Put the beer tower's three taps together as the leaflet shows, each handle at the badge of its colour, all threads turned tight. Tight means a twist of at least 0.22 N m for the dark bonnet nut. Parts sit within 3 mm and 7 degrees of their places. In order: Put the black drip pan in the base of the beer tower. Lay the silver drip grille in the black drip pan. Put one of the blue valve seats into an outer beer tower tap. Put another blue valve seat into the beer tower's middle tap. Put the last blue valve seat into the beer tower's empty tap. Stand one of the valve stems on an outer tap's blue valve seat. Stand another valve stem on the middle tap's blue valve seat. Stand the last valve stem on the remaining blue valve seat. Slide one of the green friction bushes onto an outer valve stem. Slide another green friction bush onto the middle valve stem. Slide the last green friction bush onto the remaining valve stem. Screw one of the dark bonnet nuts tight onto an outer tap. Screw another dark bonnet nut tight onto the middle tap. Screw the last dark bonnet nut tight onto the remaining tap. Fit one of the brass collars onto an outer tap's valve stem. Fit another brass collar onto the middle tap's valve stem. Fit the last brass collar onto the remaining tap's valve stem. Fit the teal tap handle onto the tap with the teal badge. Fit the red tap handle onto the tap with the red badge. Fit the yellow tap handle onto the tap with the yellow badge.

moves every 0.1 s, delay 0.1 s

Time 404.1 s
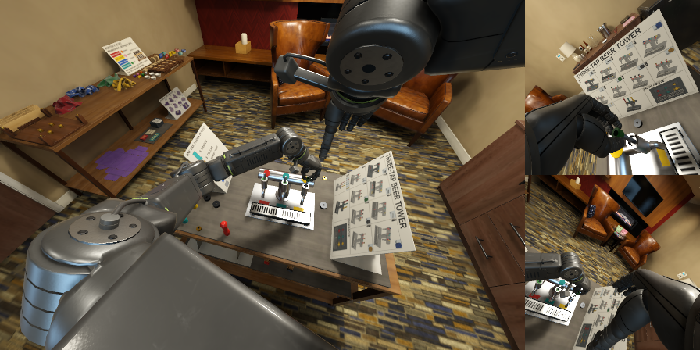C551 R528553315500600500550500587081t513490603i518589604m503590605r489590602l476588586e569488242 L541631354500600500401500488010t512473604i521451606m505451605r492464548l482466544e449597324

L500506499
L501506499
L501506499t501494499r500501501
L500506498
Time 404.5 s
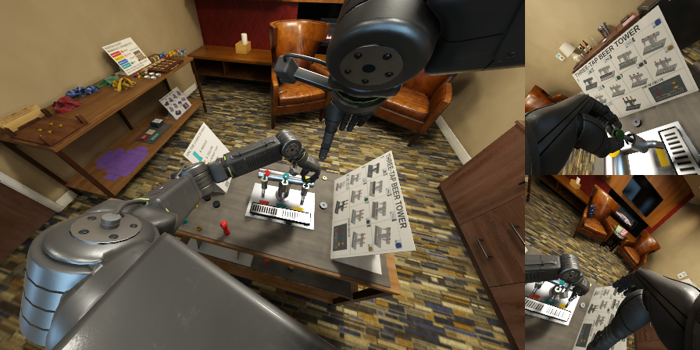C551 R528553315500600500550500587081t513490603i518589604m503590605r489590602l476588586e569488242 L541634354500600500401500488010t512473604i521451606m505451605r492464549l482466544e450598324

L500506498
L500506498
L500506499
L500506499
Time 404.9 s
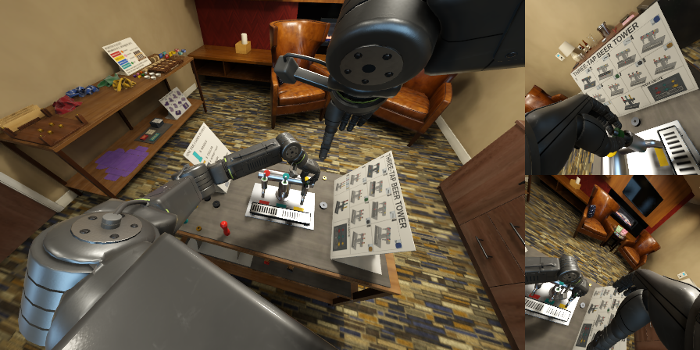C551 R528553315500600500550500587081t513490603i518589604m503590605r489590602l476588586e569488242 L541636354500600500401500488010t513473605i521451605m505451605r492465549l482466544e450598323

L500506499
L500507498
L500506498
L500506499
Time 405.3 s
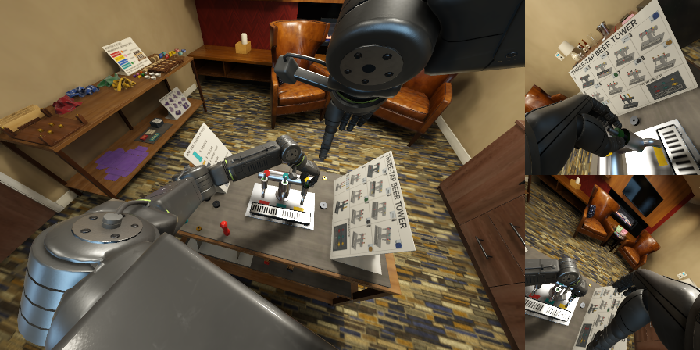C551 R528553315500600500550500587081t513490603i518589604m503590605r489590602l476588586e569488242 L541639354500600500401500488010t513473605i521451606m505451605r492465549l482466544e450599322

L500505499
L500504499
L500499499t501492498i499504499
Lr500499499
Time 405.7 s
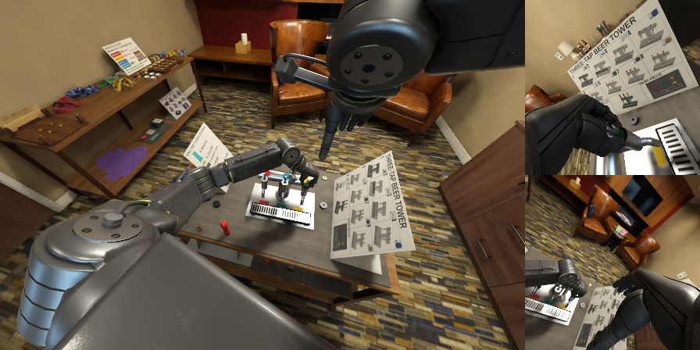C551 R529553315500600500550500587081t513490603i518589604m503590605r489590602l476588586e569488242 L541640354501600500401501489010t513474605i521451605m505452605r492465549l482466544e450600322

L500499499
Li499504498
hold
hold
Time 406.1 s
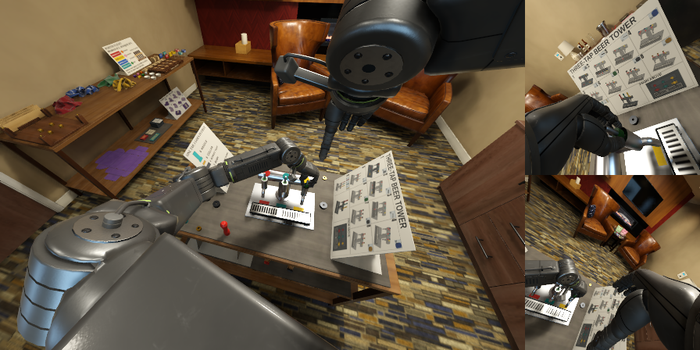C551 R529553315500600500550500587081t513490603i518589604m503590605r489590602l476588586e569488242 L541640354500600500401500488010t513474605i520451605m505451605r492464549l482466544e450600322

Lt500493498i499503499
Lt500497500i500501500m500501500
Lt500501500i500499500m500499500
Lt500501500i500499500
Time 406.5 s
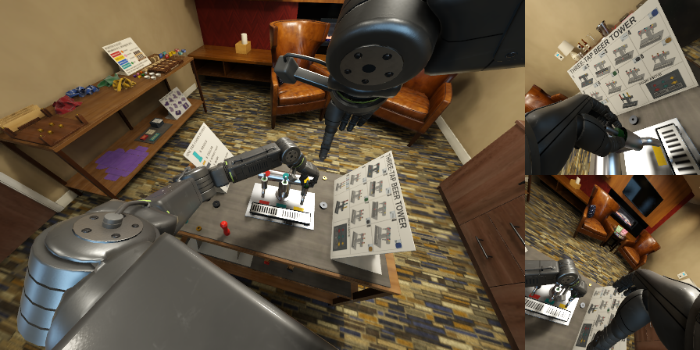C551 R528553315500600500550500587081t513490603i518589604m503590605r489590602l476588586e569488242 L541640354500600500401500488011t513474605i521450605m505451605r492464549l482466544e450600322

Lt500502500i500498500m500498500
Lt500502500i500498500m500497500
Lt500504500i500495500m500494500
L500499498t500507499i500492500m500489500r500500501l500500501
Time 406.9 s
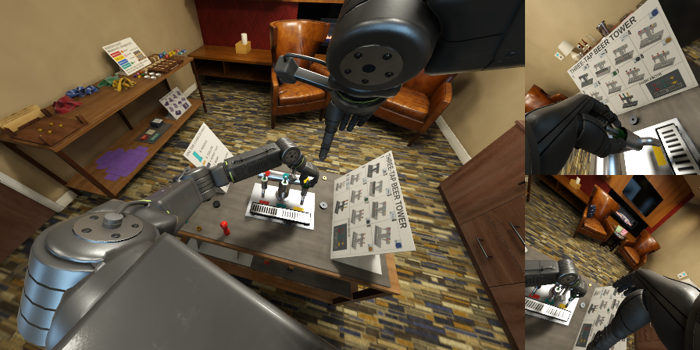C551 R528553315500600500550500587081t513490603i518589604m503590605r489590602l476588586e569488242 L541640354500600500401500488016t513476605i521448605m505448605r492464549l482466544e450600322

Lt500505499m500492500r500503503
Lr500502504l501502503
Li499498500l501502503
Lr500501502l500500502
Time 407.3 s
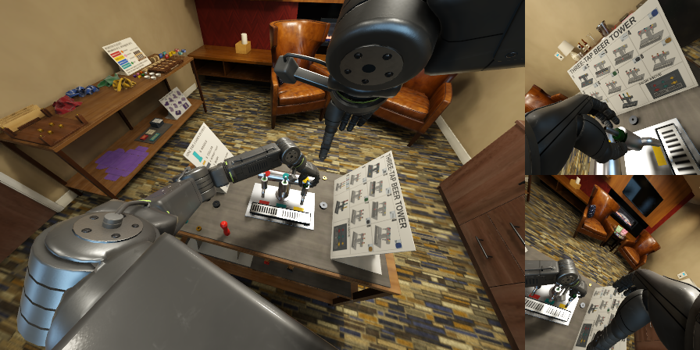C551 R528553315500600500550500587081t513490603i518589604m503590605r489590602l476588586e569488242 L541640354500600500401500488029t513482604i521441605m505439605r492466552l482467546e450600322

Lr500500502l500500501
Ll500500501
L500498499l500500501
L500496498r500500501l500500501
L500492498r500500501l500500502
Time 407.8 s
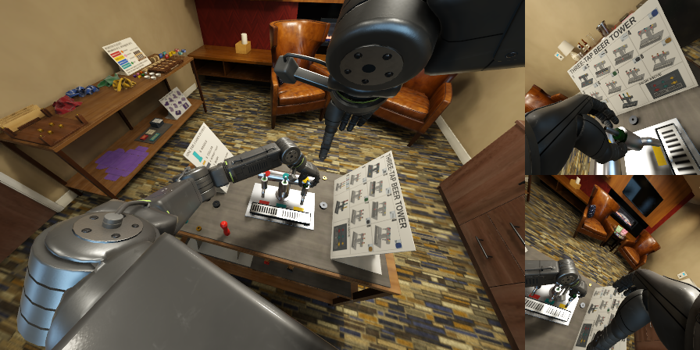C551 R528553315500600500550500587081t513490603i518589604m503590605r489590602l476588586e569488242 L541640354500600500401500488030t513482604i520440605m505439605r492467554l482467549e450599322

L499490498
L499489498
L500492498
L500495498
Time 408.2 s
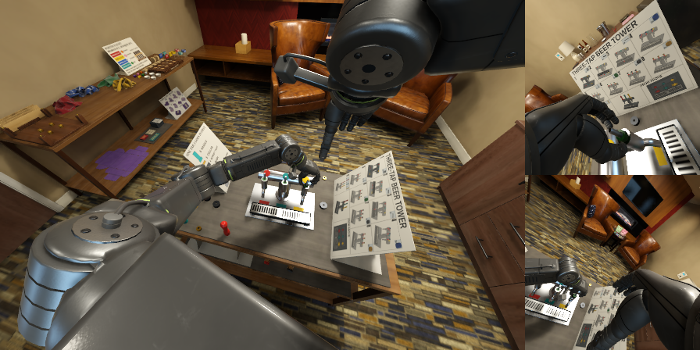C551 R528553315500600500550500587081t513490603i518589604m503590605r489590602l476588586e569488242 L540636353500600500401500488030t513482604i520440605m505439605r492466555l482467550e449599323

hold
hold
hold
L505500499
L509500500
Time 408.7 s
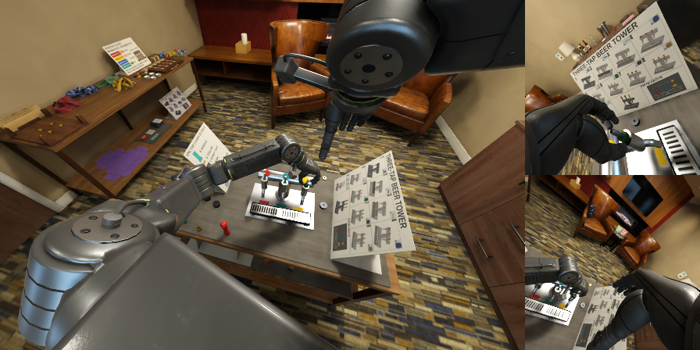C551 R528553315500600500550500587081t513490603i518589604m503590605r489590602l476588586e569488242 L541636353500600500401500488030t513482604i520440605m505439605r492466555l482467550e450598323

L511499500
L509499500
L503499499
L495499498
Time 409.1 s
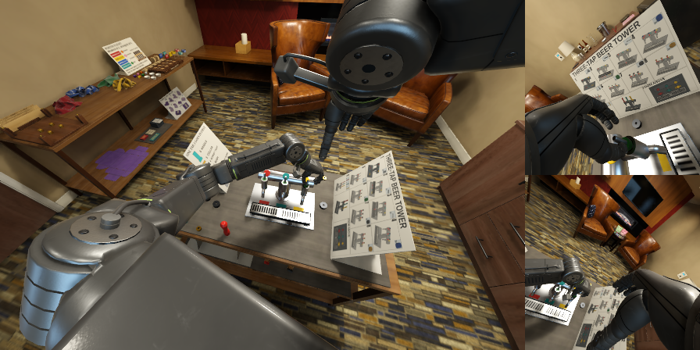C551 R528553315500600500550500587081t513490603i518589604m503590605r489590602l476588586e569488242 L544636354500600500401500489030t513482604i520440605m505439605r492466555l482467550e453598323

L486499497
L482499496
L482500496
L486500497
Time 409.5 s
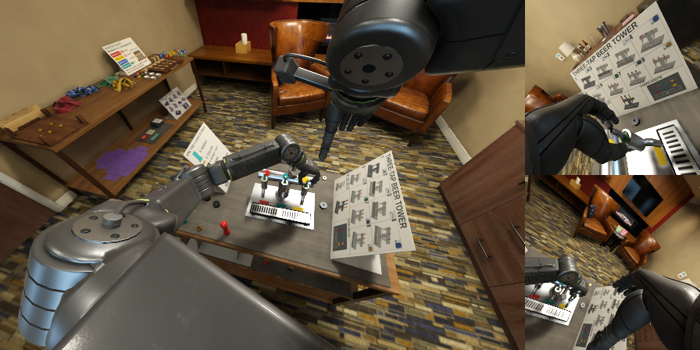C551 R528553315500600500550500587081t513490603i518589604m503590605r489590602l476588586e569488242 L539636353500600500401500488030t513482604i520440605m505439605r492466555l482467550e447599323

L496499499
L505499499
L511499500
L511499500
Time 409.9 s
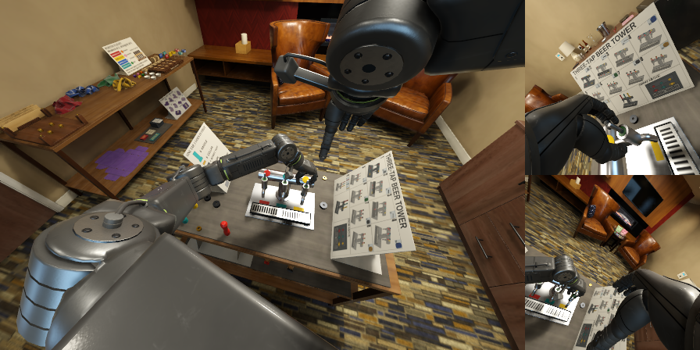C551 R529553315500600500550500587081t513490603i518589604m503590605r489590602l476588586e569488242 L539636353500600500401500488030t513482604i520440605m505439605r492466555l482467550e448599323

L507499499
hold
L501499498
hold
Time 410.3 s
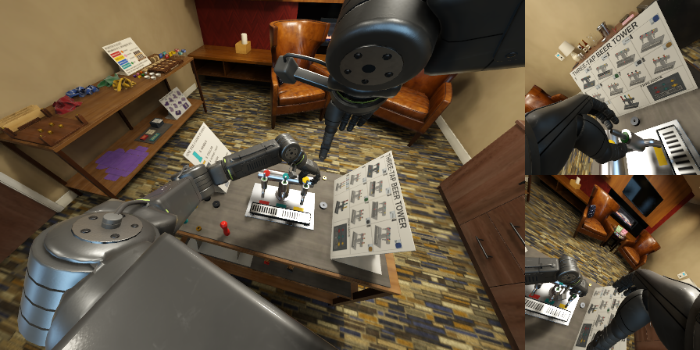C551 R528553315500600500550500587081t513490603i518589604m503590605r489590602l476588586e569488242 L540636353500600500401500488030t513482604i520440605m505439605r492466555l482467550e449599323

hold
L500487499t500503500i500496500m500497500
L498474499t500509500i500491500m500491500
L488465500t500511500i500489500m500489500
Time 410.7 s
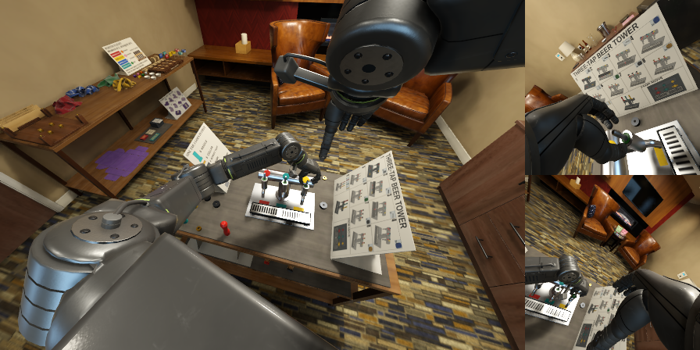C551 R528553315500600500550500587081t513490603i518589604m503590605r489590602l476588586e569488242 L540632353500600500401500488037t513485604i520436605m505436605r492466555l482467550e449597324

L474465500
L454471502
L439479503
L429488503
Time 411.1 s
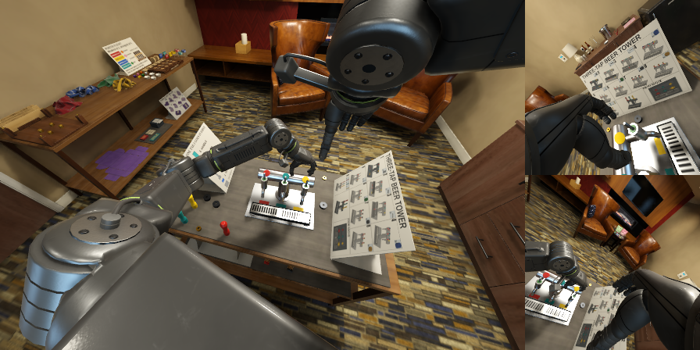C551 R528553315500600500550500587081t513490603i518589604m503590605r489590602l476588586e569488242 L526622355501600501401501488052t513493604i520428605m505428605r492466555l482467550e436593324

L426495503
L425502504499500501500
L426506504
L426511503
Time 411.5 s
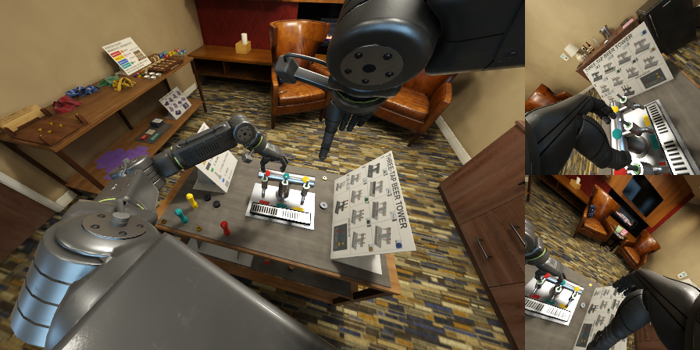C551 R529553315500600500550500587081t513490603i518589604m503590605r489590602l476588586e570488242 L500621357501600500401501488053t513493604i520428605m505428605r492466555l482467550e414586318

L427515503
L428521503
L430526504
L434532504500499501500
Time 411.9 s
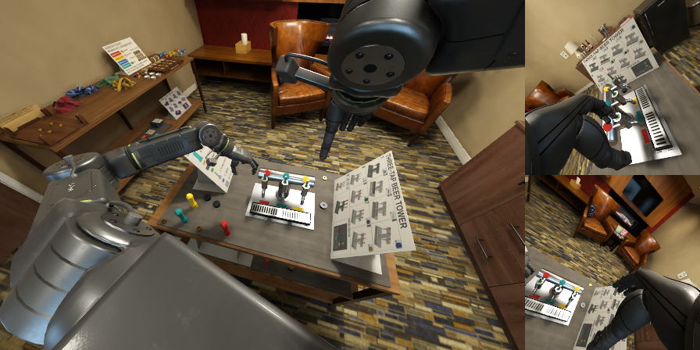C551 R529553315500600500550500587081t513490603i518589604m503590605r489590602l476588586e570488242 L474629358501600500401501488053t513493604i520428605m505428605r492466555l482467550e397574308

L437537504
L442544503
L447550502e497503495
L455557501e503522496
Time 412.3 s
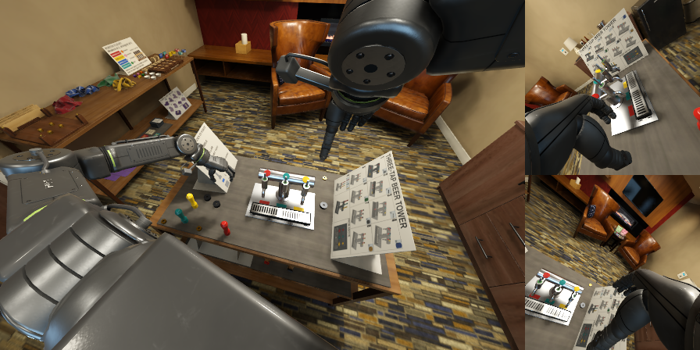C551 R529553315500600500550500587081t513490603i518589604m503590605r489590602l476588586e570489242 L453644360500600500401500487053t513493604i520428605m505428605r492466555l482467550e392568304

L464562501
L474566499
L484565498
L492555498
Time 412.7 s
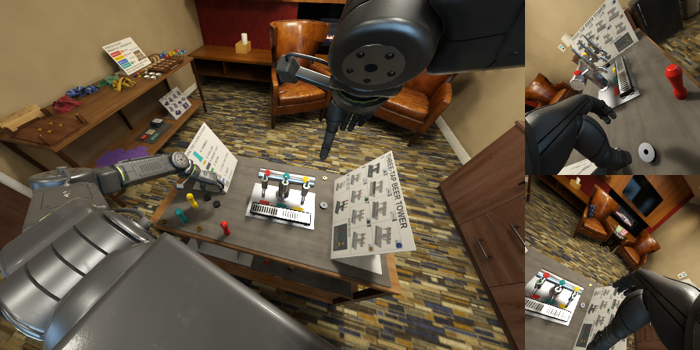C551 R529553315500600500550500587081t513490603i518589604m503590605r489590602l476588586e570488242 L441667361501600500401501487053t513493604i520428605m505428605r492466555l482467550e397584302

L498542498
L501524498
L502510498
hold
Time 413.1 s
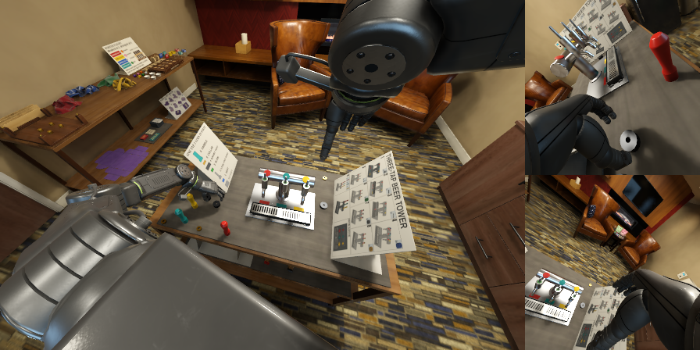C551 R529553315500600500550500587081t513490603i518589604m503590605r489590602l476588586e570488242 L440679361500600500401500487053t513493604i520428605m505428605r492466555l482467550e402593302

hold
hold
L501507499
L502516500500501500500
L502520500
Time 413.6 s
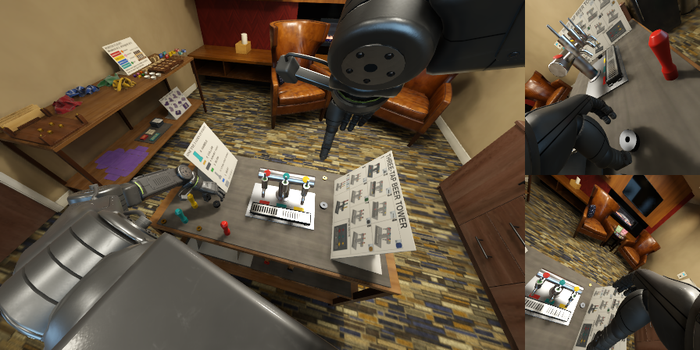C551 R529553315500600500550500587081t513490603i518589604m503590605r489590602l476588586e570488242 L441680361500600500401500488053t513493604i520428605m505428605r492466555l482467550e404595302

L502519500
L501516500
L500513499
L500508499
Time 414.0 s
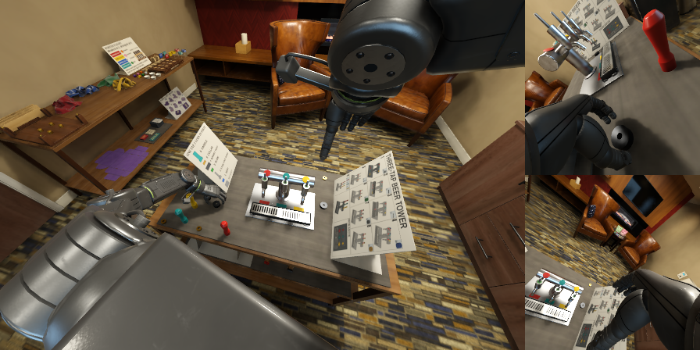C551 R529553315500600500550500587081t513490603i518589604m503590605r489590602l476588586e570488242 L441687362500600500401500488053t513493604i520428605m505428605r492466555l482467550e409600303

hold
hold
hold
Lt500496500i500503500m500503500
Lt500493500i500505500m500505500
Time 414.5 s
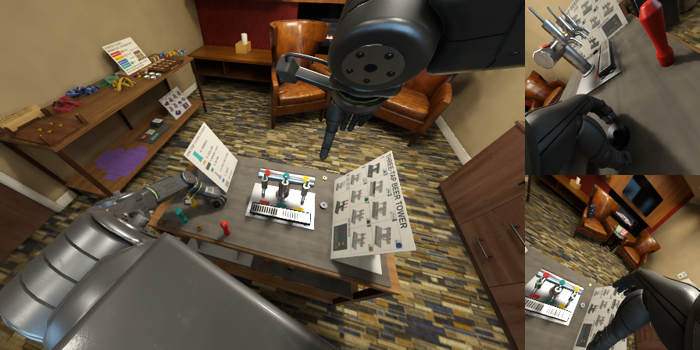C551 R529553315500600500550500587081t513490603i518589604m503590605r489590602l476588586e570488242 L441689362500600500401500488053t513493604i520428605m505428605r492466555l482467550e410601303

Li500505500m500505500
Lt500495500i500505500m500505500
Lt500496500i500505500m500505500
Lt500496500i500505500m500505500
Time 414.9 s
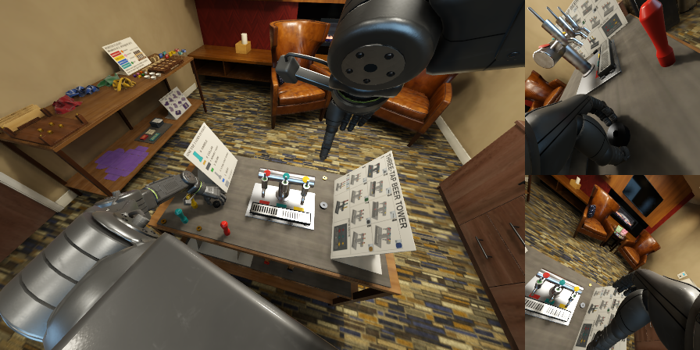C551 R529553315500600500550500587081t513490603i518589604m503590605r489590602l476588586e570488242 L441689362500600500401500488039t513486604i520434605m505434605r492466555l482467550e410601303

Lt500496500i500505500m500505500
Li500505500m500505500
Lt500496500i500505500m500505500
Lt499500500i500501500m500501500
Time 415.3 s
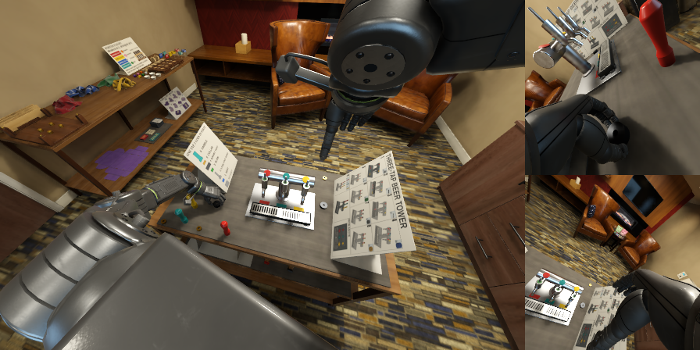C551 R529553315500600500550500587081t513490603i518589604m503590605r489590602l476588586e570488242 L441689362500600500401500488031t513483604i520440606m505440606r492466555l482467550e410601303

Lt500494499i500502499m500502499l500500499
Lt501489498i500504499m500504498r500500498l501500498
L500497498t501486497i499506499m500506498
L500485499i499506499r500500497l501500498
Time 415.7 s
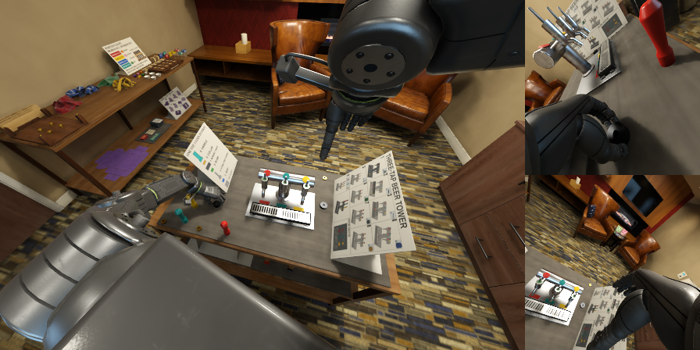C551 R529553315500600500550500587081t513490603i518589604m503590605r489590602l476588586e570488242 L441689362500600500401500488029t513482604i520440605m505441605r492466554l482467549e410601303

L501471499500498500500t501487497i499508498m500507498l501500498
L505453499500495500500r500500498e468464499
L512440499500493500500r500500498l500500498
L522433498500491500500r500500498l500500498
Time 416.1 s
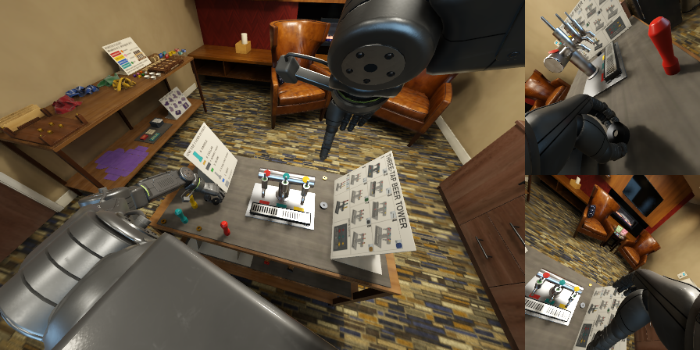C551 R529553315500600500550500587081t513490603i518589604m503590605r489590602l476588586e570488242 L442678362499600500401499485028t513482604i520441605m505441605r492467552l483467547e400589302

L530433498500489499500
L538436498500487499500t502486497i499507499r500500498l500500498
L544439499500486499500
L550443500500486499500
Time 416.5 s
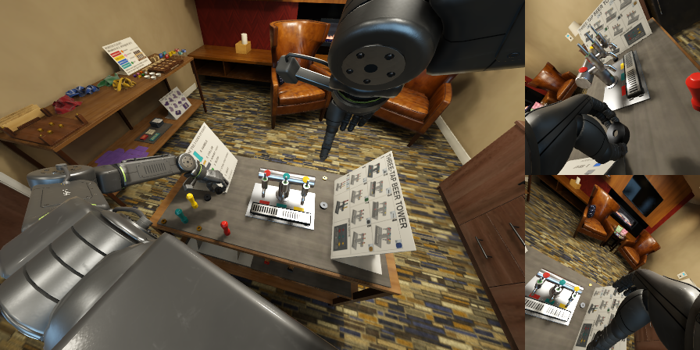C551 R529553315500600500550500587081t513490603i518589604m503590605r489590602l476588586e570489242 L453654362499600500404499471028t513482604i520441605m505441605r492467549l482467544e393572305

L553446500500486499500
L556450500500486499500r499499499l500499499
L559453500500486499500
L562458501500486499500
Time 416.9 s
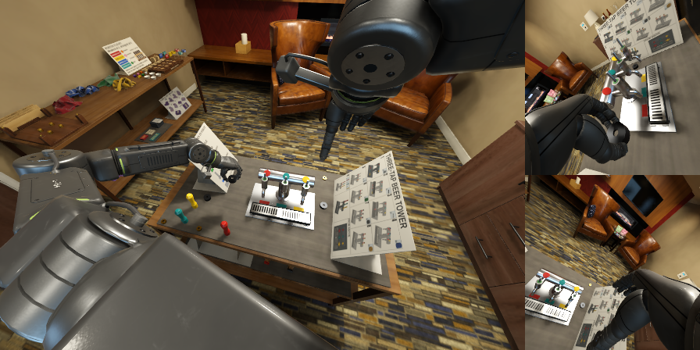C551 R529553315500600500550500587081t513490603i518589604m503590605r489590602l476588586e570488242 L472636362499600500411499455028t513482604i520441606m505441605r492466548l482466543e396573308

L563463501500487499500
L559474501500490499500t501486497r500499499l500499500
L550486500501493499500
L532502499501496499500
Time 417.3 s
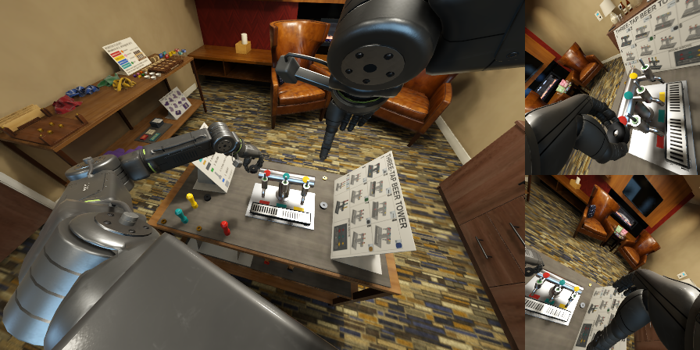C551 R529553315500600500550500587081t513490603i518589604m503590605r489590602l476588586e570488242 L493624363499600500418499442028t513482604i520441606m505441605r491465547l482465543e410585316

L515513498
L504514498500499500500r500499500
hold
hold
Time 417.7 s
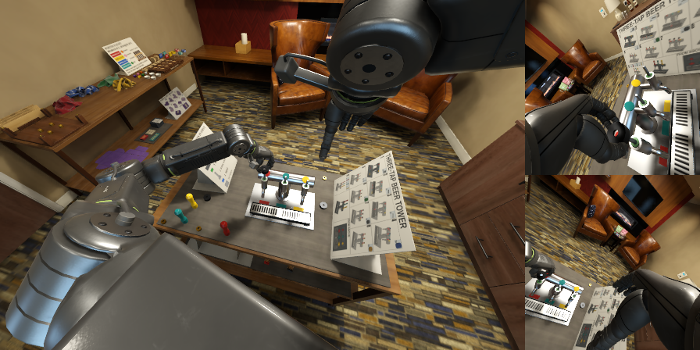C551 R529553315500600500550500587081t513490603i518589604m503590605r489590602l476588586e569488242 L499628363500600500420500440028t513482604i520441606m505441605r491465547l482465543e413589316

hold
hold
L501499498
L501500498
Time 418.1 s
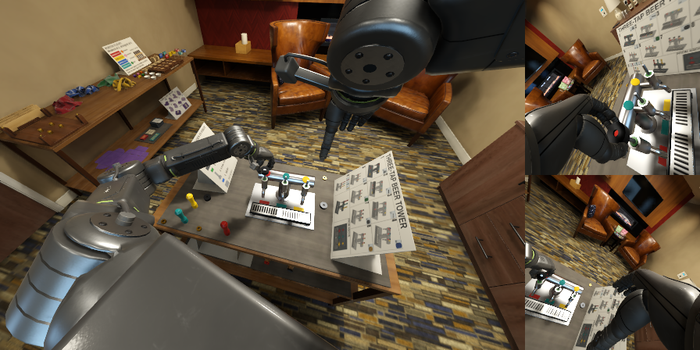C551 R529553315500600500550500587081t513490603i518589604m503590605r489590602l476588586e569488242 L499628363500600500420500440028t513482604i520441606m505441605r492464547l482465543e414589316

L501502498
L501504498
L501505498
L501506499
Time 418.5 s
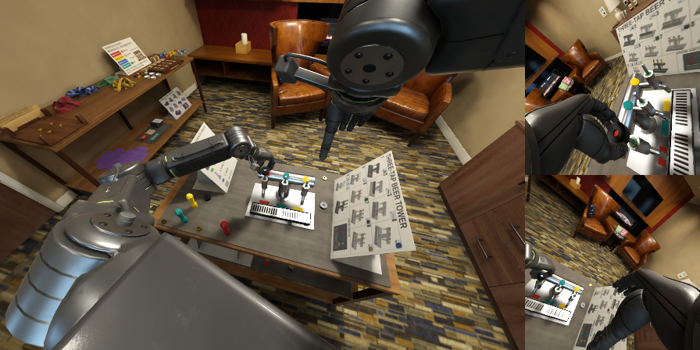C551 R529553315500600500550500587081t513490603i518589604m503590605r489590602l476588586e570488242 L500629363500600500420500440028t513482604i520441606m505441605r492464547l482465543e414589316

L500506499
L500506499
L500505498
L500505498
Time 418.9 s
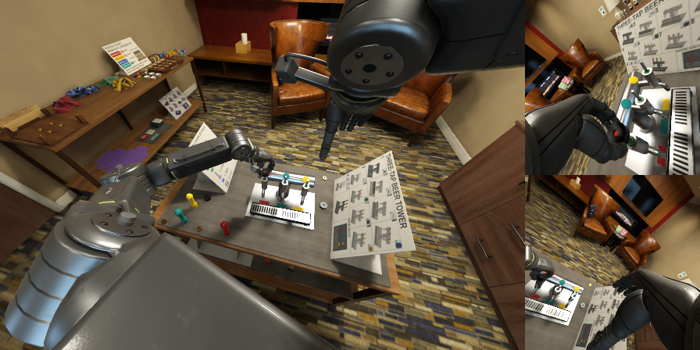C551 R529553315500600500550500587081t513490603i518589604m503590605r489590602l476588586e569488242 L500632363500600500420500440028t513482604i520441606m505441605r492464547l482465543e414590316

L501506498
L501506498501500500500
L501506498
L500506498
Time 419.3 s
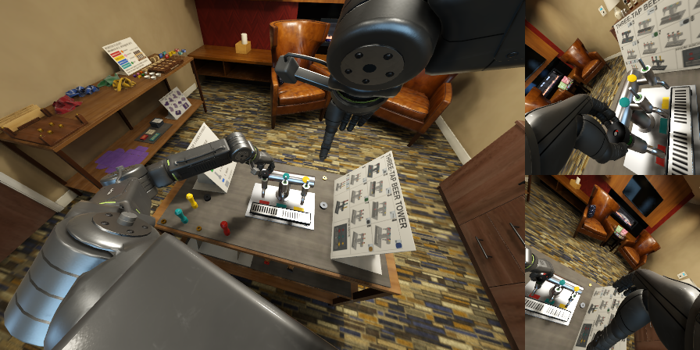C551 R529553315500600500550500587081t513490603i518589604m503590605r489590602l476588586e570488242 L500634363500600500420500440028t513482604i520441606m505441605r492464547l482465543e414591315

L500506499
L500506499
L500506499
L500505498
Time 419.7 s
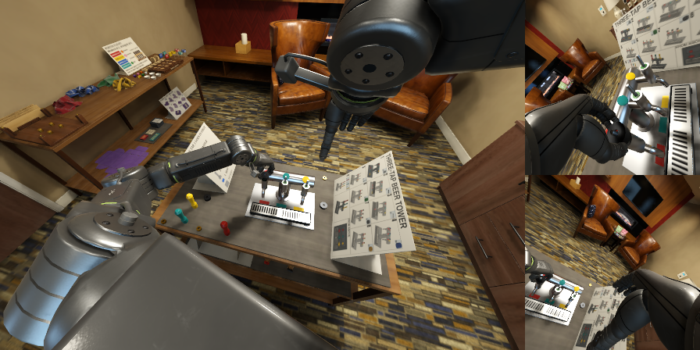C551 R529553315500600500550500587081t513490603i518589604m503590605r489590602l476588586e570488242 L500637363500600501420500440028t513482604i520441606m505441605r492464547l482465543e414592315

L501505498
L501505498
L501506499
L500506499
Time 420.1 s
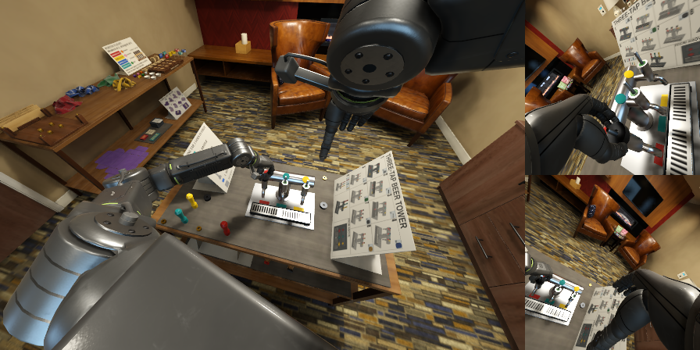C551 R529553315500600500550500587081t513490603i518589604m503590605r489590602l476588586e569488242 L500639363500600501420500440028t513482604i520441606m505441605r492464547l482465543e415593314

L500505499
L500499498
hold
hold
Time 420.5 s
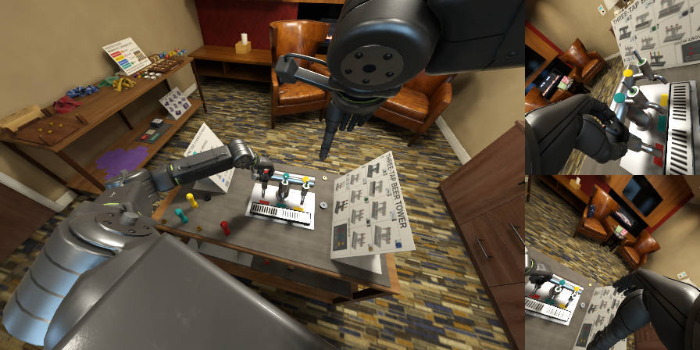C551 R529553315500600500550500587081t513490603i518589604m503590605r489590602l476588586e569488242 L500640363500600501420500440028t513482604i520441606m505441605r492464547l482465543e415593314

hold
hold
hold
hold
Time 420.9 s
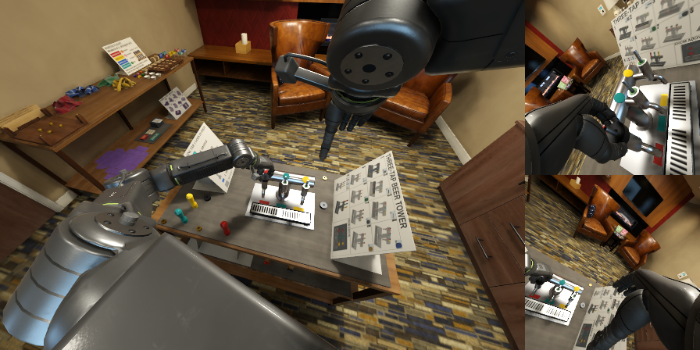C551 R529553315500600500550500587081t513490603i518589604m503590605r489590602l476588586e569488242 L500640363500600501420500440028t513482604i520441606m505441605r492464547l482465543e415593314

L500501499
L499503499
L499504498499500499500t500487497i498508498m501506499
L500499499500500500500
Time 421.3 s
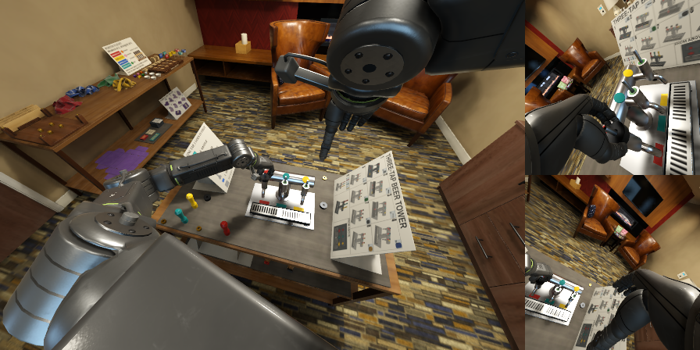C551 R529553315500600500550500587081t513490603i518589604m503590605r489590602l476588586e569488242 L500640363500600501420500440028t513481604i520441606m505441605r492464547l482465543e415593314

hold
L500499499
hold
hold
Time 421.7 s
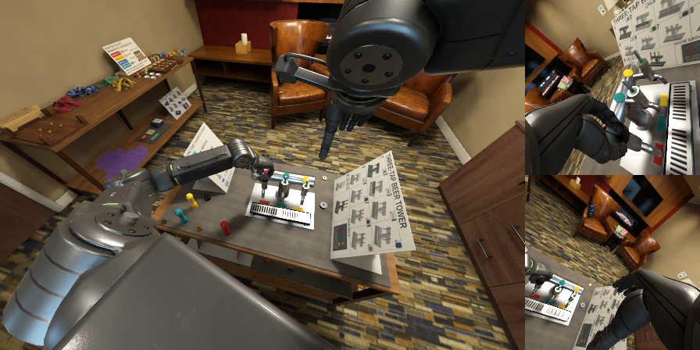C551 R529553315500600500550500587081t513490603i518589604m503590605r489590602l476588586e569488242 L500640363500600500420500440028t513481604i519441606m506440606r492464547l482465543e415593314

L500499498
hold
L499501498499500499500
L499503498
